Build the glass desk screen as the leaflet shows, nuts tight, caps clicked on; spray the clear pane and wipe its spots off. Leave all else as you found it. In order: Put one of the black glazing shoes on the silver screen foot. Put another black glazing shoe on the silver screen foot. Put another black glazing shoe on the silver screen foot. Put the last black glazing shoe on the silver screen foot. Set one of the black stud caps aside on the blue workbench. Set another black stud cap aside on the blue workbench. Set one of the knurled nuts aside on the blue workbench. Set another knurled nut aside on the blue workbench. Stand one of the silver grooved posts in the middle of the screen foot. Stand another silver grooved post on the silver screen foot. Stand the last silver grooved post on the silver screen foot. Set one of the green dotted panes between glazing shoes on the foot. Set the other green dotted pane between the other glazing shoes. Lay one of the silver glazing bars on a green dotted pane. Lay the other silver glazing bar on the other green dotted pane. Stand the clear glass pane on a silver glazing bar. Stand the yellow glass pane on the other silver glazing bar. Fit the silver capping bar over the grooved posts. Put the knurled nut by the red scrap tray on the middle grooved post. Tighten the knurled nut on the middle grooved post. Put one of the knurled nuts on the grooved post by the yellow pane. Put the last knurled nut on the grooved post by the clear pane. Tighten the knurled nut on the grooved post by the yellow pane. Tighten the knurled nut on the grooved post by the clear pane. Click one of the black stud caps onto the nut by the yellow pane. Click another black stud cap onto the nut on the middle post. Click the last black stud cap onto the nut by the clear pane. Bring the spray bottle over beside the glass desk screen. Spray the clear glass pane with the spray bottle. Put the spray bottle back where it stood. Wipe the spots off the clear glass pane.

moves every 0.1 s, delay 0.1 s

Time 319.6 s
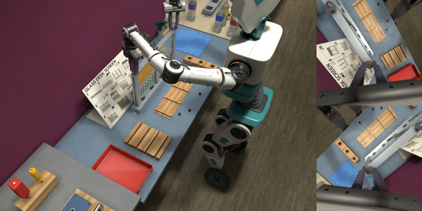C551 R522766632500600499400500493029e596704642 L465766532500600500551500414029e513713476

R500500499500554499500 L500500500500553500500
R501500499500554499500 L500500500500554500500
R500500499500554499500e500491494 L500500500500554500500
R500500499500542499500 L500500500500541500500
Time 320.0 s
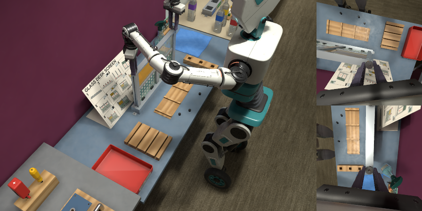C551 R522766632500600499427500568029e596701641 L465766532500600500473500404029e513714476

R500500499500521500500 L500500500500520500500
R500500500
hold
hold
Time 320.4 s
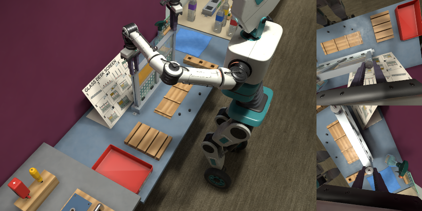C551 R522766632500600500458500591029e597699640 L465766532500600500439500421029e513715476

R500500500500500500510 L500500500500500500510
hold
hold
hold
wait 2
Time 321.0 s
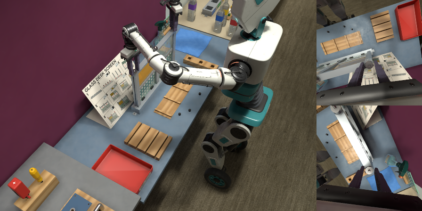C551 R522766632500600500458500591039e597699640 L465766532500600500439500421039e513715476

R500500500500488500500 L500500500500487500500
R500500500500466500500 L500500500500466500500e502495499
R500500500500452500500 L500500500500452500500
R500500500500447500500 L500500500500448500500
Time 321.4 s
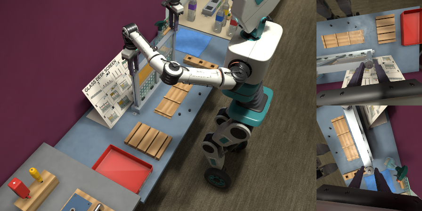C551 R522766632500600500431500572039e596701641 L465766532500600500468500405039e513713476

R500500500500447500500 L500501500500447500500
R500500500500447500500 L499500500500447500500e501497500
R500500500500447500500 L500500500500447500500
R500500500500447500500 L500499500500447500500
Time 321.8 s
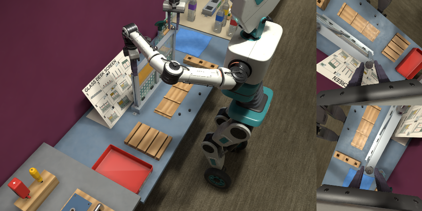C551 R522766632501600500400501500039e596703642 L465766532500600500546500411039e513713476

R500500500499447501500 L500500500500446500500e501497500
R500500500499447500500 L500500500500446500500
R500500501500447500500 L500499500500447500500
R499500500500446501500 L500500500500447500500e501496500
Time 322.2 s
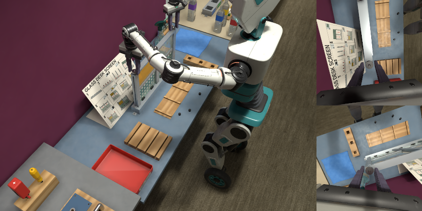C551 R522766632501600499430500428039e595706643 L465766532500600500596500472039e513712476

R500501499500446500500 L500501500500447500500
R501500500500447500500 L501500501500447500500
R500500500500447500500 L500500500500447500500e501496501
R500500500500447500500 L500500500500447500500
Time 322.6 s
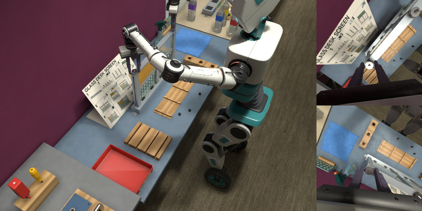C551 R522766632501600500504500400039e595708644 L465766532500600500587500550039e514710476

R500500500499447500500e500501500 L500499500501447500500
R500500500499447500500 L500500500501447499500
R500500500500447501500 L500500499500447499500e502495501
R500500500500447500500 L500501500500447500500
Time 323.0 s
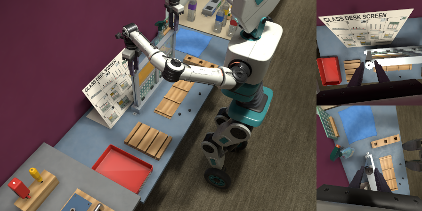C551 R522766632501600500575499434039e595710644 L465766532500600500524500597039e514709476

R500500500500447500500 L500499501500447500500
R499500500500447500500 L500500500500447500500e501497500
R500500500500447500500 L500500500500447500500
R500500500499447500500 L500500500500447500500e502495500
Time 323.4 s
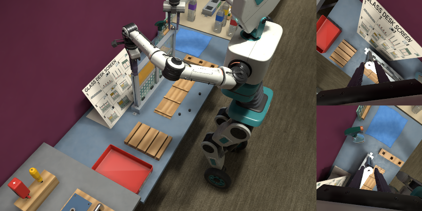C551 R522766632500600500600500508039e595711645 L465766532500600500447500585039e515708476

R500500500500447500500 L500500500500447500500
R500500500500447500500 L500500500500447500500
R500500500500459500500 L500500500501458500500e502496499
R500501500500480500500 L500500500501480500500
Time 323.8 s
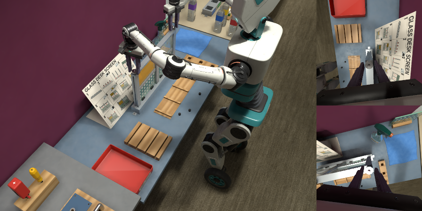C551 R522766632500600500571500571039e594713645 L465766532500600499405500530039e515707476

R500500500 L500500500500495500500
L500500500
R500500500500500500461 L500500500500501500461
hold
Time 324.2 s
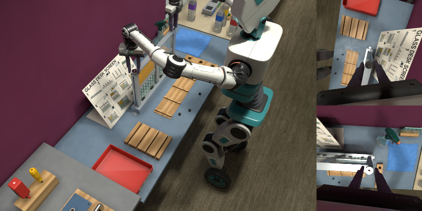C551 R522766632500600500557500582039e594713645 L465766532500600500401500513039e515706476

L500500499500500500500
hold
hold
hold
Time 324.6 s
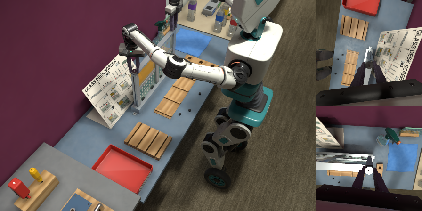C551 R522766632500600500557500582029e594713645 L465766532500600500401500513029e515706476

R500500500500512500500 L500500500500512500500
R500500500500534500500 L500500500500533500500
R500500500500549500500 L500500500500548500500
R500500501500552500500e501494499 L500500500500553500500e499502500
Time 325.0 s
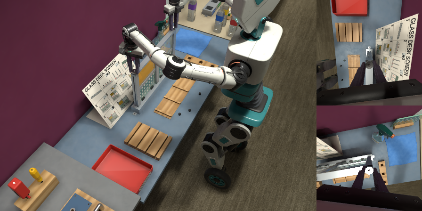C551 R522766632500600499586500551029e594713645 L465766532500600500415500553029e515707476

R500500501500553499500 L499500500500553500500
R500500501500553499500 L499500500500553500500
R501500500501553499500 L499500500500553501500e499503499
R501500500501553499500 L500500500500553501500
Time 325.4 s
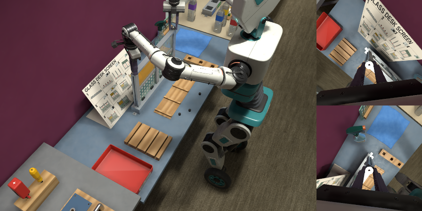C551 R522766632500600499596500473029e595711644 L465766532500600500479500598029e514709476

R501500500500553499500 L500500500500553501500
R501500501500554500500 L500500500500554500500e500502499
R501500500500554500500 L500500500500554500500
R501500500500553499500 L500500500500553500500
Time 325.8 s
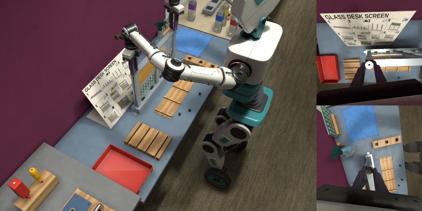C551 R522766632500600500547500412029e595709644 L465766532500600500556500583029e514710476

R500500500500553499500e500493497 L500500500500553500500e499502500
R500500500500553499500 L500500500500553500500
R501500500500553500500 L500500500500553501500
R501500500500553500500 L500500500500553501500e500501499
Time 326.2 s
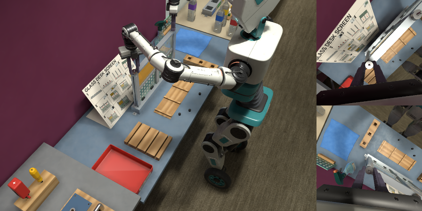C551 R522766632500600499479500402029e595707644 L465766532500600500596500527029e514711476

R500500500500553499500 L500500501500553500500
R500500500500553499500 L500500501500554500500
R500500500501553499500 L500500500500554500500
R501500500501553499500 L500500500500553500500e500501499
